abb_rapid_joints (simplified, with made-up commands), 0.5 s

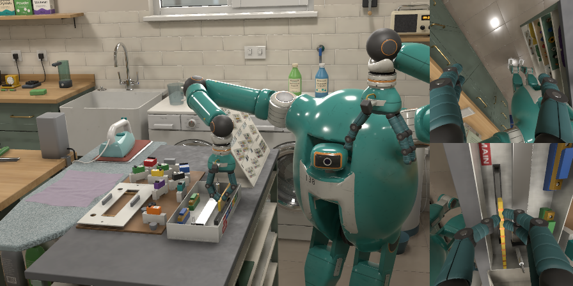R joints 85 90 -77 138 90 -76 128, 326 -269 957, 7 0 -100, 49 -87 4, 3, tips 0 -10 145, 12 10 146, -12 10 146. L joints 120 81 -72 92 -62 115 -46, 405 305 1252, 0 0 -100, 0 -100 0, 126, tips 0 75 145, 12 -74 147, -12 -74 147. Torso joints 480. Base. Camera 1467 837 1647, -68 -67 -30, -69 72 -5
T_ROB_R: MoveAbsJ [85.2,89.6,-77.1,137.8,90.1,-76.1,128.1], v10, fine, tool0;
T_ROB_R: g_MoveTo 2.6;
T_ROB_R: Set_thumb [0.0,-10.0,145.0];
T_ROB_R: Set_index [11.5,9.7,145.8];
T_ROB_R: Set_middle [-11.5,9.7,146.1];
T_ROB_L: MoveAbsJ [119.9,80.8,-72.1,91.6,-62.2,115.0,-45.8], v10, fine, tool0;
T_ROB_L: g_MoveTo 126.1;
T_ROB_L: Set_thumb [0.0,75.1,145.4];
T_ROB_L: Set_index [11.5,-74.1,146.5];
T_ROB_L: Set_middle [-11.5,-74.1,146.5];
Set_torso [479.6];
Set_base [0.0,0.0,0.0];

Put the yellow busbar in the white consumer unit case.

T_ROB_R: MoveAbsJ [83.7,89.8,-77.4,138.3,88.1,-74.0,128.7], v20, fine, tool0;
T_ROB_R: g_MoveTo 0.0;
T_ROB_R: Set_thumb [0.0,4.9,137.7];
T_ROB_R: Set_index [11.5,-0.1,141.8];
T_ROB_R: Set_middle [-11.5,-2.1,141.0];
